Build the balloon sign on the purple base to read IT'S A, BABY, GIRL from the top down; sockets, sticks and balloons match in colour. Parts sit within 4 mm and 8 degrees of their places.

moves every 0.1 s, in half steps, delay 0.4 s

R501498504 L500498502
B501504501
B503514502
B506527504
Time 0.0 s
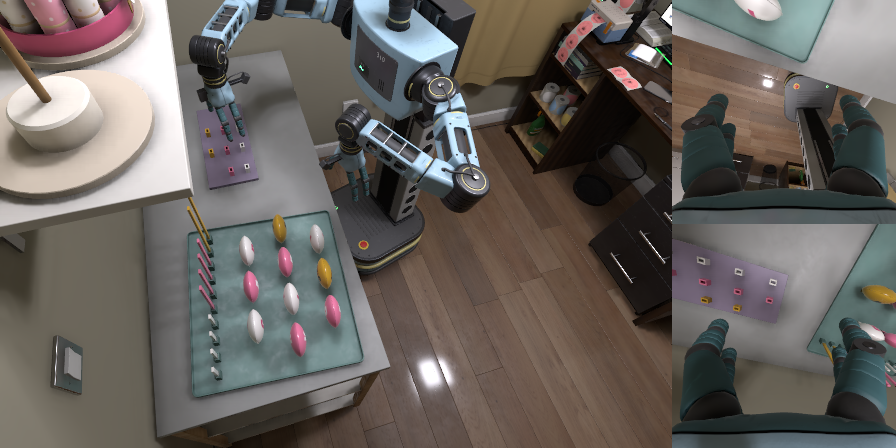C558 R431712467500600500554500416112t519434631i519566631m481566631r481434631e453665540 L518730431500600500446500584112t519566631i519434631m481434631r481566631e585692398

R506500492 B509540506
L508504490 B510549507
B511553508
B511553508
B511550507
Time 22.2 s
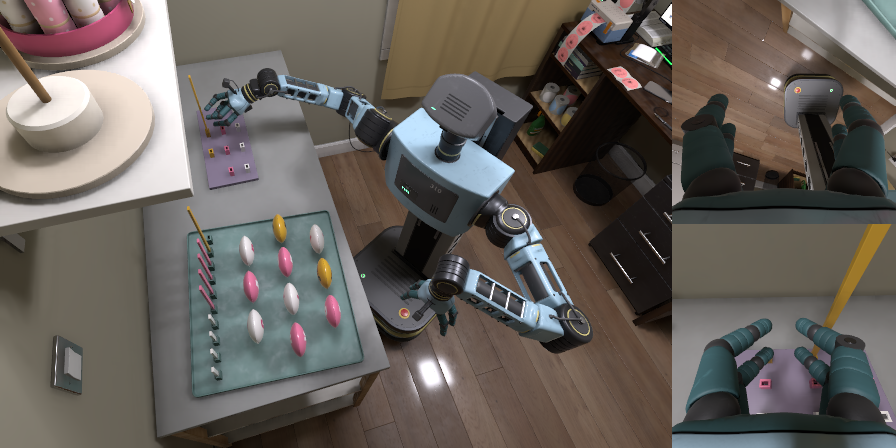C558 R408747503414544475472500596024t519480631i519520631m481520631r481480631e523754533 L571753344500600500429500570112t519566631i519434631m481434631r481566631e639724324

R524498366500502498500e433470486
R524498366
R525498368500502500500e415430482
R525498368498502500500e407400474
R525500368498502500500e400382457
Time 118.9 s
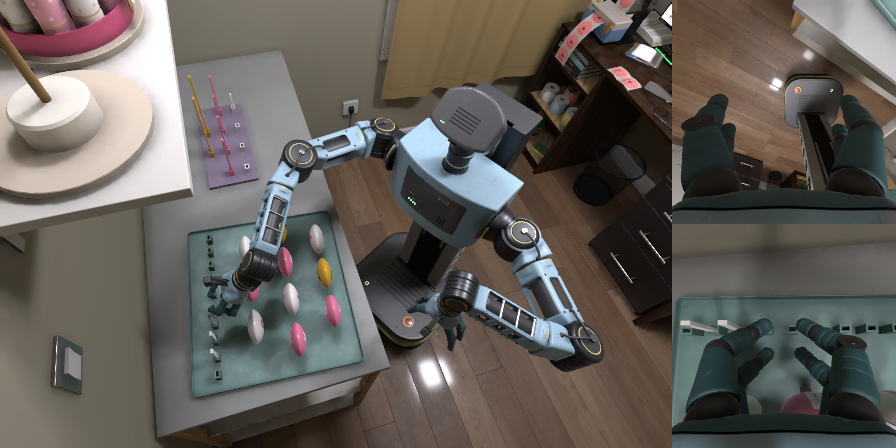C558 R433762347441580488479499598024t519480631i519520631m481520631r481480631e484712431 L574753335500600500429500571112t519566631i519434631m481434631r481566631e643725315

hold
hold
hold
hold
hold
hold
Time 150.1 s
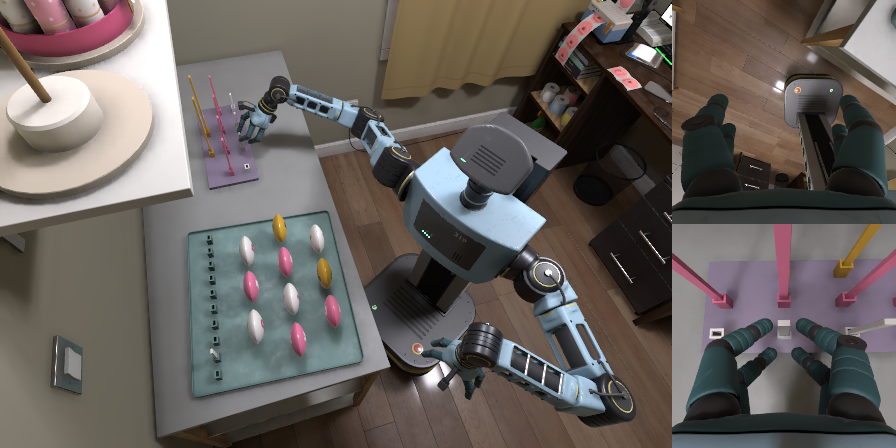C558 R431768504441579482471500596023t519481631i519520631m481517631r481483631e536746500 L581753307500600500430500571112t519566631i519434631m481434631r481566631e649724286

R502478500t500499500i500501500m500502500r500498500e491500498
R502458500
R502446501
R502446501
R503452487502500500500
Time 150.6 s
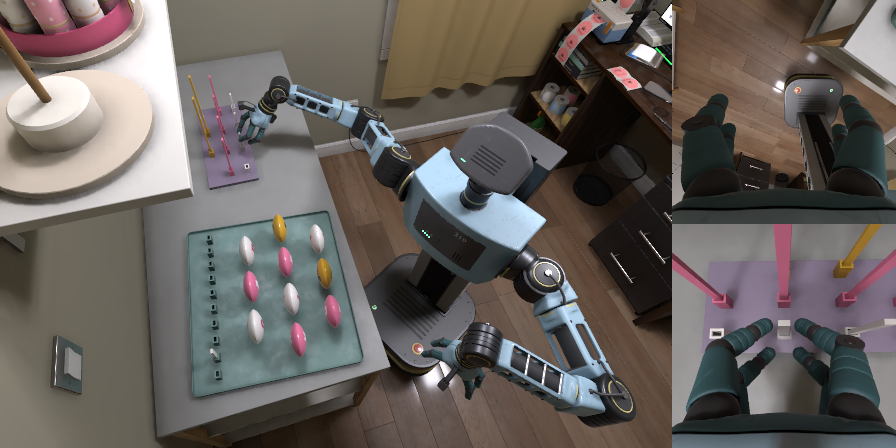C558 R431767504441579482471500596022t519481631i519519631m481518631r481482631e536746500 L581753307500600500430500571112t519566631i519434631m481434631r481566631e649724286

R504458466
R508466432501500498500e496498499
R511472402e496500499
R513480379e496500499
R514484369500500498500e489496499
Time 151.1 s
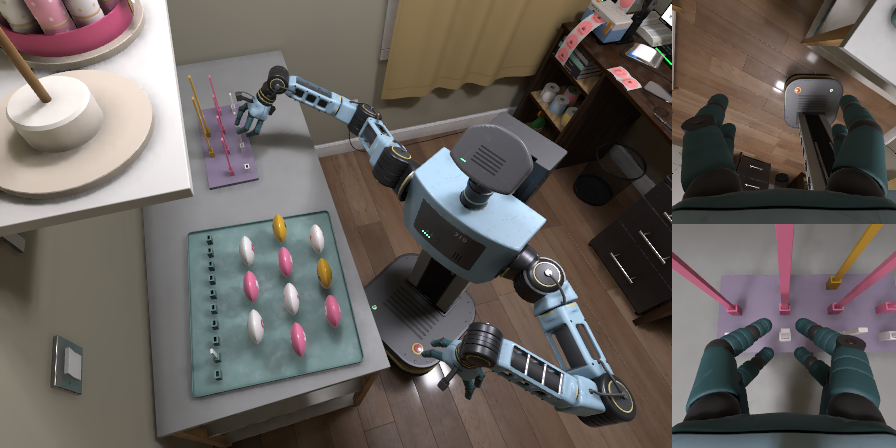C558 R431757503441579483471500596024t519480631i519520631m481520631r481480631e533743501 L581753307500600500430500571112t519566631i519434631m481434631r481566631e649724286

R513488365499500496500e479490497
R509492364e467486494
R507496362500500498500e456478490
R505496363500502498500e450474488
R503498363e440470482
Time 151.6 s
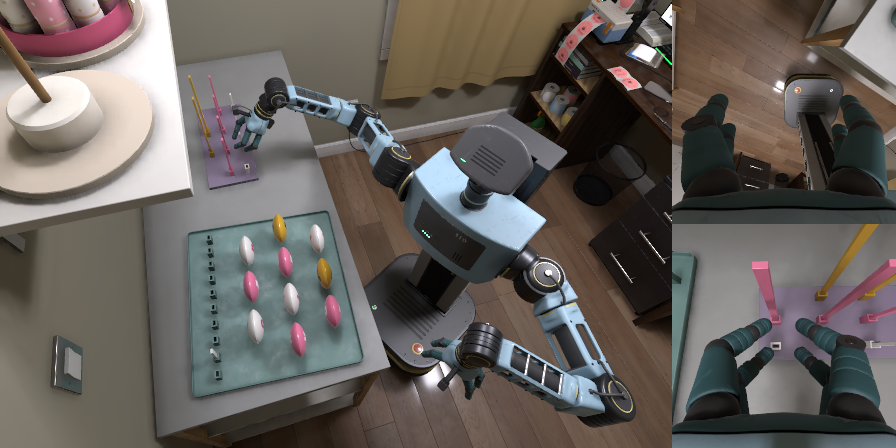C558 R433752479442580484472499596024t519480631i519520631m481520631r481480631e533742501 L581753307500600500430500571112t519566631i519434631m481434631r481566631e649724286

R503498363500502498500e432466476
R501500364e426462467
R501502364
R501502364500500500500
R503502363
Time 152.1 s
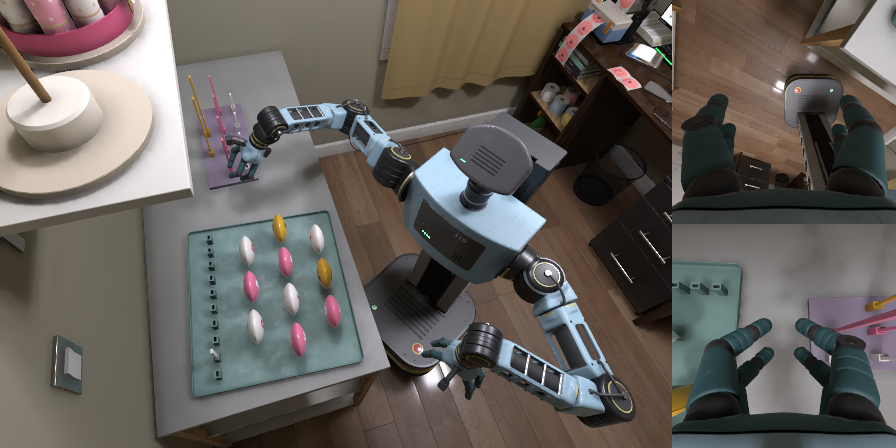C558 R433751449444581485474499596024t519480631i519520631m481520631r481480631e523738499 L581753307500600500430500571112t519566631i519434631m481434631r481566631e649725286

R503502363
R503504363498500500500
R503506365498502500500
R505508365
R507508364
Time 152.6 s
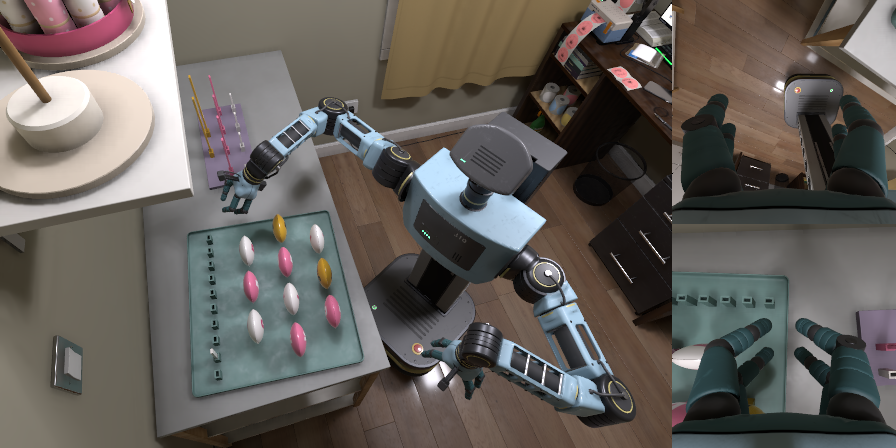C558 R433752418444582486475499597024t519480631i519520631m481520631r481480631e506728490 L581753307500600500430500571112t519566631i519434631m481434631r481566631e649724286

R507508364499500502500e449458389
R510510366e458462383
R510510366499502504500e468468380
R511512365e476478372
R511514365e486486370
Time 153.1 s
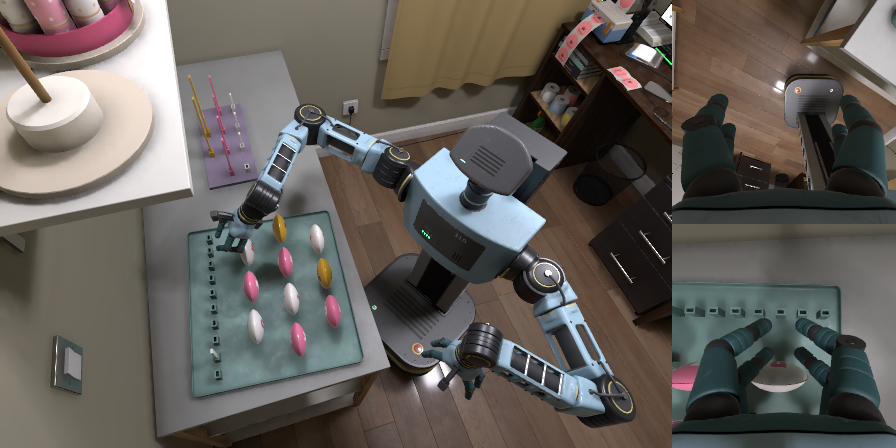C558 R433754388444582487476499597024t519480631i519520631m481520631r481480631e490717470 L581753307500600500430500571112t519566631i519434631m481434631r481566631e650724286

R513514365497500503500e496492369
R514514367e507498370
R516516366497500505500
R516516368
R516516376497500503500
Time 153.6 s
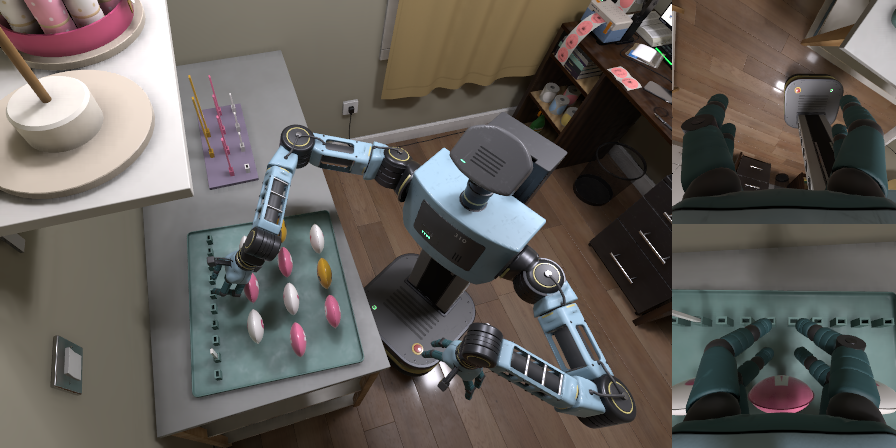C558 R435757358443581488477498597024t519480631i519520631m481520631r481480631e482710443 L581753307500600500430500571112t519566631i519434631m481434631r481566631e650724286

R516516391495500503500
R511514421
R506510451
R501504479499500502500
hold
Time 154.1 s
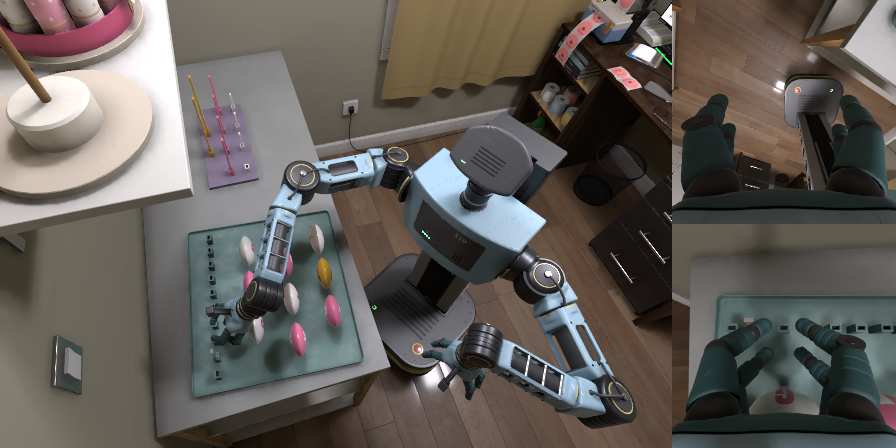C558 R438761329441580488478499598024t519480631i519520631m481520631r481480631e486712413 L581753307500600500430500571112t519566631i519434631m481434631r481566631e650724286

hold
hold
hold
hold
hold
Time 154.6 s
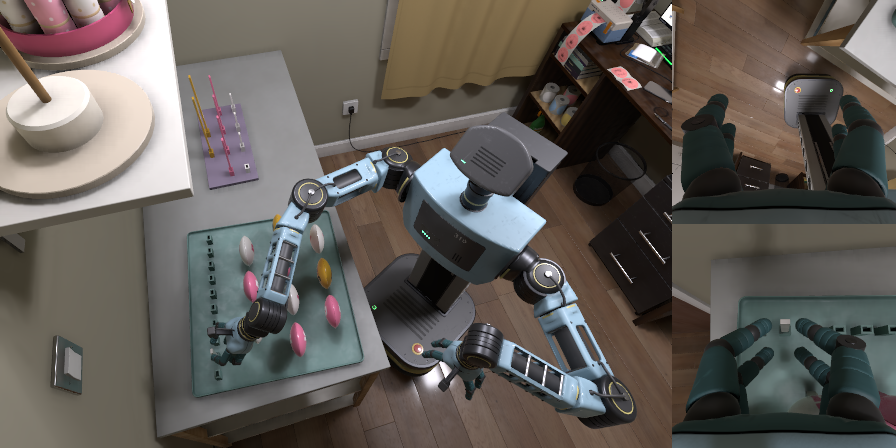C558 R439763320440579487478500598024t519480631i519520631m481520631r481480631e492714401 L581753307500600500430500571112t519566631i519434631m481434631r481566631e650724286

R497498505
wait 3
R497514503
R492528502t500501500i500499500m500499500r500501500
R490536502t500504499i500494498m500493498r500507498
R490534502t500501500i500499500m500499500r500501500
R494522501t500505499i500493498m500493498r500507498
